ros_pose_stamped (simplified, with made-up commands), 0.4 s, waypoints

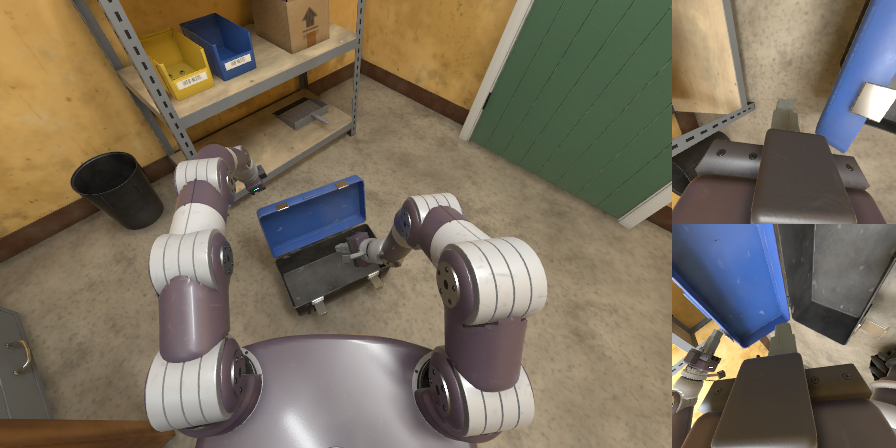R 480 -7 285, 44 60 -67, -63 -32 -71, 0. L 677 273 349, 39 -2 -92, -81 -48 -33, 0. Camera 15 2 1088, 57 1 -82, 2 -100 0
right_pose: {position: {x: 0.4803, y: -0.0073, z: 0.2845}, orientation: {x: -0.810, y: 0.420, z: -0.060, w: 0.405}}
right_gripper: {position: 0.0000}
left_pose: {position: {x: 0.6771, y: 0.2734, z: 0.3485}, orientation: {x: -0.843, y: 0.500, z: -0.176, w: 0.090}}
left_gripper: {position: 0.0000}

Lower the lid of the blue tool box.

right_pose: {position: {x: 0.4803, y: -0.0074, z: 0.2845}, orientation: {x: -0.810, y: 0.420, z: -0.060, w: 0.405}}
right_gripper: {position: 0.0001}
left_pose: {position: {x: 0.6771, y: 0.2733, z: 0.3235}, orientation: {x: -0.844, y: 0.499, z: -0.174, w: 0.091}}
left_gripper: {position: 0.0004}
